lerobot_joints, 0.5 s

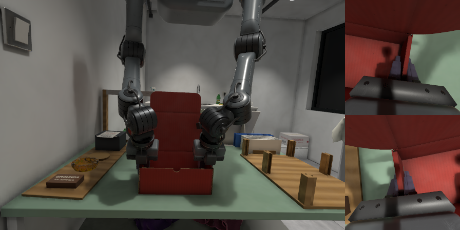R joints -1 1 -8 57 -26 -81 34, 240 -181 833, -44 0 -90, 2 100 -2, 14. L joints 17 -7 -34 31 -43 -65 70, 245 29 835, -43 1 -90, 2 100 1, 15. Torso joints 743. Base. Camera 833 -132 1100, -99 7 -12, 7 100 4
{"right_j1.pos": -1.0, "right_j2.pos": 1.0, "right_j3.pos": -7.8, "right_j4.pos": 56.7, "right_j5.pos": -26.0, "right_j6.pos": -80.9, "right_j7.pos": 33.8, "right_grip.pos": 14, "left_j1.pos": 16.7, "left_j2.pos": -6.9, "left_j3.pos": -33.5, "left_j4.pos": 31.1, "left_j5.pos": -43.5, "left_j6.pos": -65.2, "left_j7.pos": 69.6, "left_grip.pos": 16, "t1.pos": 742.6, "forward.pos": 0.0, "left.pos": 0.0, "turn_left.pos": 0.0}

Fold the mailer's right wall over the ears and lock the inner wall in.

{"right_j1.pos": 0.1, "right_j2.pos": 0.5, "right_j3.pos": -7.3, "right_j4.pos": 54.1, "right_j5.pos": -25.8, "right_j6.pos": -81.6, "right_j7.pos": 33.6, "right_grip.pos": 10, "left_j1.pos": 20.4, "left_j2.pos": -9.6, "left_j3.pos": -33.4, "left_j4.pos": 21.1, "left_j5.pos": -40.1, "left_j6.pos": -62.3, "left_j7.pos": 65.7, "left_grip.pos": 13, "t1.pos": 740.2, "forward.pos": 0.4, "left.pos": -0.2, "turn_left.pos": 0.0}
